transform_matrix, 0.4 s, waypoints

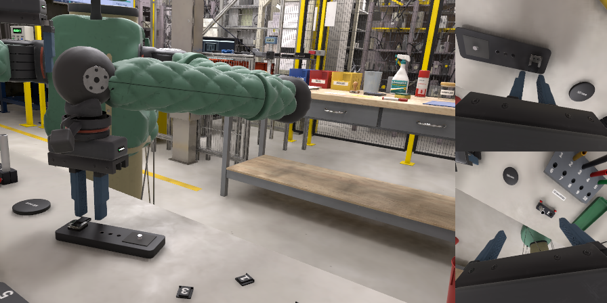R 639 -53 1061, 0 0 -100, 0 -100 0, 110. L 838 113 850, -1 0 -100, -41 -91 0, 25. Camera 1423 227 1102, -95 17 -25, 16 99 6
right matrix: 1.000 -0.001 -0.002 0.639 -0.001 -1.000 -0.002 -0.053 -0.002 0.002 -1.000 1.061; gripper: 0.110
left matrix: 0.913 -0.408 -0.005 0.838 -0.408 -0.913 0.004 0.113 -0.006 -0.001 -1.000 0.850; gripper: 0.025

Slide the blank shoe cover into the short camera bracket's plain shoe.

right matrix: 1.000 -0.001 -0.001 0.639 -0.001 -1.000 -0.001 -0.053 -0.001 0.001 -1.000 1.061
left matrix: 0.914 -0.405 -0.007 0.836 -0.405 -0.914 0.004 0.114 -0.008 0.000 -1.000 0.851; gripper: 0.000
